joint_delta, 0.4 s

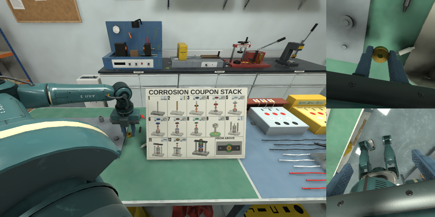R joints 133 30 -82 92 -48 114 -105, 335 -111 449, 0 0 -100, 0 -100 0, 110. L joints 73 101 -85 118 -93 79 62, 297 470 73, -1 0 -100, 71 -71 -1, 29. Torso joints 394. Base. Head 44 34. Camera 93 61 500, 60 57 -56, 69 -72 0

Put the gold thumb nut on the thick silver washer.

R500500500499500500500500 L562519614560577656575491
